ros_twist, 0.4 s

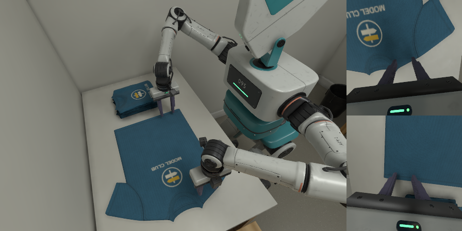R 427 -178 37, 0 0 -100, 100 -1 0, 51. L 432 252 36, 0 0 -100, -100 2 0, 51. Base. Camera 610 458 747, -21 -63 -75, -92 38 -6

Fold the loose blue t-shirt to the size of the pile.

right_twist: {linear: {x: 0.006, y: 0.006, z: -0.040}, angular: {x: 0.02, y: -0.03, z: 0.00}}
right_gripper: {position: 0.051}
left_twist: {linear: {x: 0.007, y: -0.004, z: -0.039}, angular: {x: 0.00, y: 0.00, z: 0.02}}
left_gripper: {position: 0.051}
cmd_vel: {linear: {x: 0.000, y: 0.000}, angular: {z: 0.000}}
